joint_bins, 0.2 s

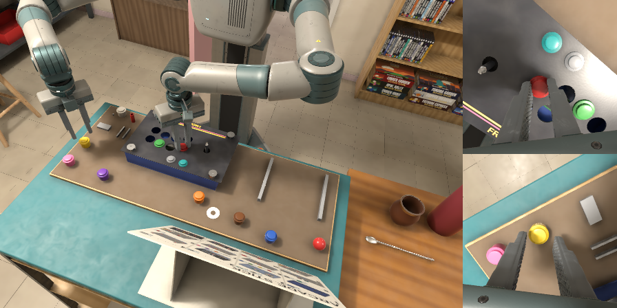R joints 78 47 -81 98 -99 91 -4, 626 -291 81, 0 0 -100, -81 58 0, 38. L joints 91 19 -100 104 -92 81 -48, 555 24 86, 0 1 -100, 74 -67 0, 22. Torso joints 714. Base. Camera 1128 319 825, -62 -15 -77, -32 94 8

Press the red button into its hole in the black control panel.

128 128 128 128 128 128 128 75 129 128 129 129 130 129 128 0 128 128 128 128
